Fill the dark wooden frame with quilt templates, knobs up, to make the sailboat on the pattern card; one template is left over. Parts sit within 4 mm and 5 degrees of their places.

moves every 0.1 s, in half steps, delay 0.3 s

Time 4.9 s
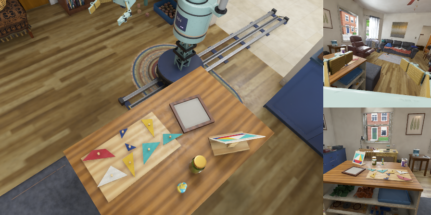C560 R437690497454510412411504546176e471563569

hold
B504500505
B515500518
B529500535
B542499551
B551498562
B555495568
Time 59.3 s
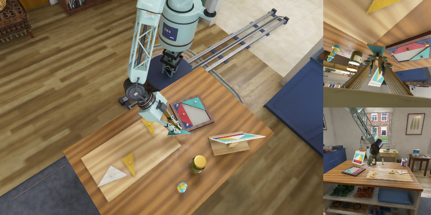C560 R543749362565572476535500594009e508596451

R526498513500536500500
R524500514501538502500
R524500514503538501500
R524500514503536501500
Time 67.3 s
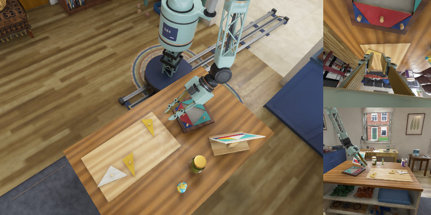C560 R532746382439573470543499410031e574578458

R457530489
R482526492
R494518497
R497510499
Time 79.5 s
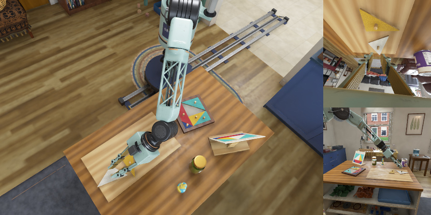C560 R468752306437570467547501412032e532626432

hold
hold
R496508497
R493514495
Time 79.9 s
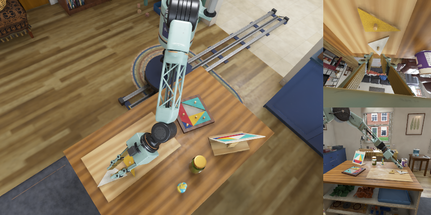C560 R467754306436569466547500412031e532629431

R489526492
R486532492498498501500
R487532493
R492526498
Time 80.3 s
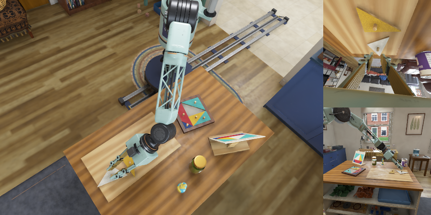C560 R466756305436569467547500412031e532630431

R499516498
R501510497498500501477
R501508497
R500506500500500500500
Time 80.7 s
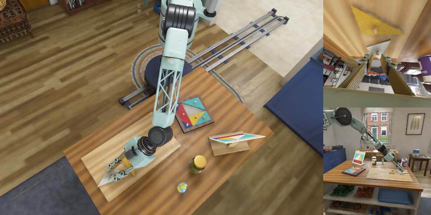C560 R464762304436569466547500412032e530636430

hold
hold
R500500500500500500497
hold
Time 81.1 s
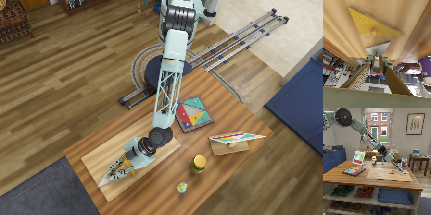C560 R464763304436569466547500412010e530638429

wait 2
R500488500
R501472502
R507446508500498500500
R516430516500494500500
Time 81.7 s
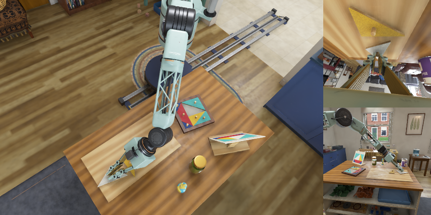C560 R464763304436569466547500412009e530638429

R535438533502484499500
R552462551502474499500
R556484556502470499500
R551494550502468499500
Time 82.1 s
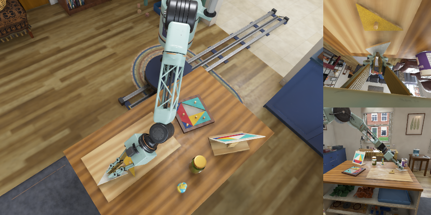C560 R466754306436568464549500413009e531628432

R542502543503470498500
R539504540503472496500
R538502539503472496500
R535502538503474498500
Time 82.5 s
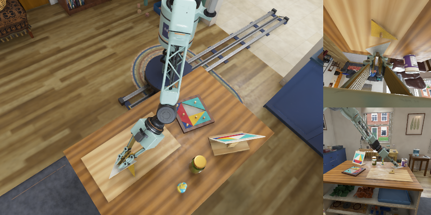C560 R477748316445567450567500426009e533607440

R534502536503474498500
R535502533503474498500
R535502533502474499500
R535502533501474497500
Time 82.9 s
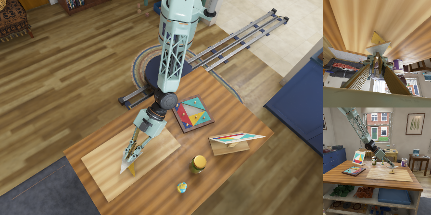C560 R485748324456568441581500441009e531597445

R535500533501472497500
R536500535501472497500
R541502537502470499500
R544500537502466499500
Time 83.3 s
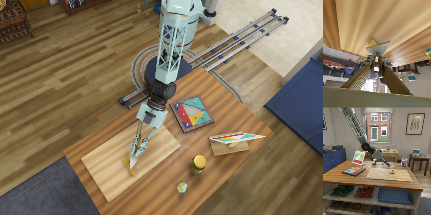C560 R493749331468568434590500457009e529591449

R546500541501464497500
R549502546501462497500
R552500549501460497500
R556500551501458497500
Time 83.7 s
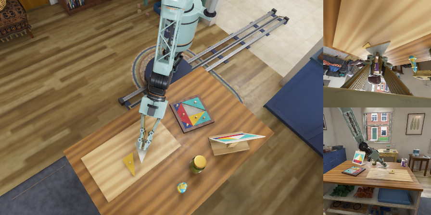C560 R501748339482568429597501477009e526586453

R556502551501456497500
R556502551501456497500
R556502551502456495500
R554500552502456495500
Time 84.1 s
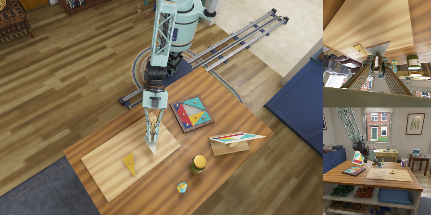C560 R512748350502568427600501504009e521582456

R553500550501456497500
R555500549501456497500
R554502552501456497500
R554500552501458497500
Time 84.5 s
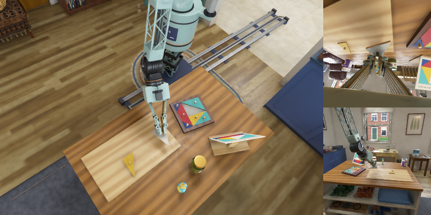C560 R524749361523569431594501533009e515580459

R554500552501458497500
R555500549501456497500
R553502550501456497500
R553500550501456497500
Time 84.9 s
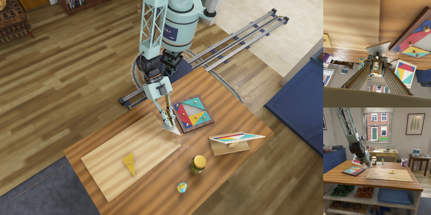C560 R535748372542569441581501559009e512579461

R554500552501458497500
R554500552501458497500
R557502553501456497500
R557502553501456497500
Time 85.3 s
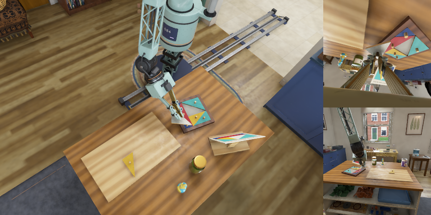C560 R547748384557569456560502580009e511580461

R560508554501464497500
R557516553501472497500
R543524540502482499500
R526526522
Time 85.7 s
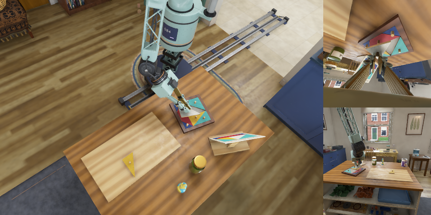C560 R559749395568569474534501594009e513581459

R512520509
R504512503501498497500
R500504500
hold
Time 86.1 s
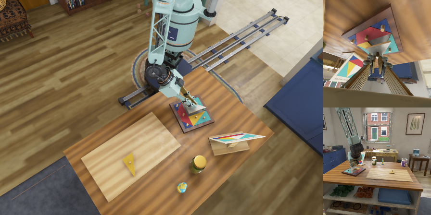C560 R568753404571569484521501598009e518583456

hold
R500506500
R500514500
R501520497499500503500
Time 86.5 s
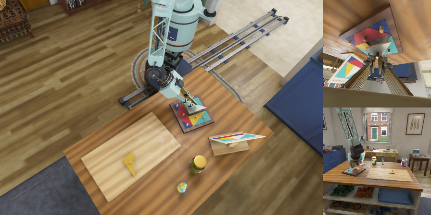C560 R568754404572568485520500598009e517585455

R501520497
R500518500
R498516501
R500512500
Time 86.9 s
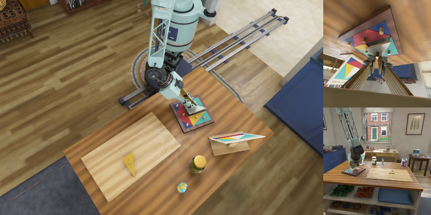C560 R568757404571568485520501598009e517587454

R500510500
R500508500
R500508500
R500506500
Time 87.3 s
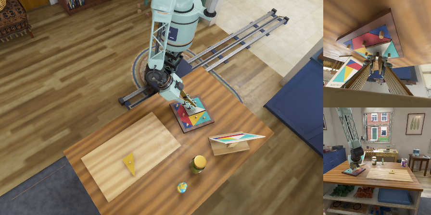C560 R569760404571569485520501598009e517590452

R500506500
hold
hold
hold
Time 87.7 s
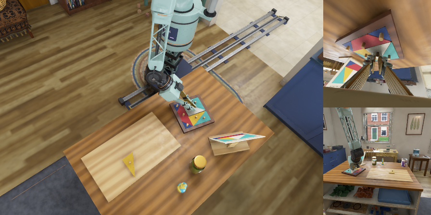C560 R569762404571569485520501598009e517591451

R500502500500500500523
hold
hold
hold
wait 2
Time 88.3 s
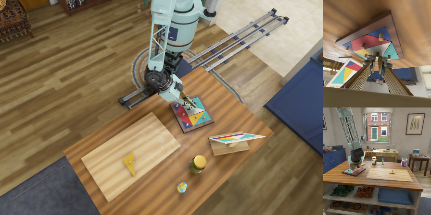C560 R568762404571569485520501598011e517591451

R500496500
R500488500
R500476500
R498462501
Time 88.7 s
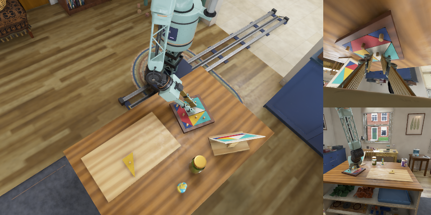C560 R568762404571569485520501598032e517592451

R492444502500500500540
R484428504500500500540
R473420506500500500540
R461418508502500499540
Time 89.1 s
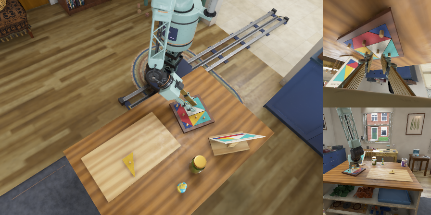C560 R568758404571569484521501598032e517588453

R455424509502498499536
R458434507
R466448505
R475462505
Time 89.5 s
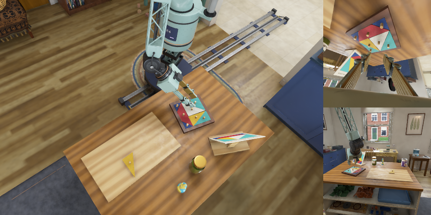C560 R563741405570569484522501598058e516574464

R483474503
R489484501
R494492501
hold
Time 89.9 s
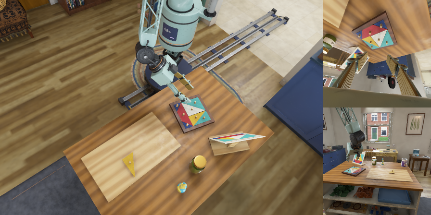C560 R555730407571569484521501598080e513566472

hold
hold
hold
hold
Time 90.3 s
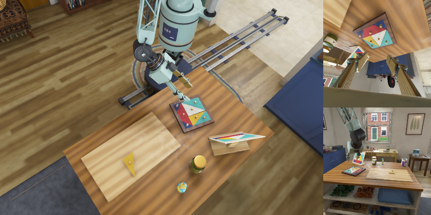C560 R554727407571569485521501598080e512565473

hold
hold
hold
hold
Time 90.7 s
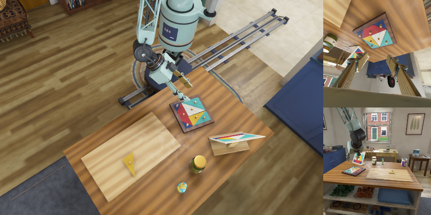C560 R554727407571569485520501598080e512565473

hold
hold
hold
hold
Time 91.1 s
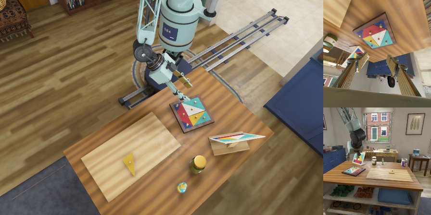C560 R554727407571569485520501598080e512565473

done
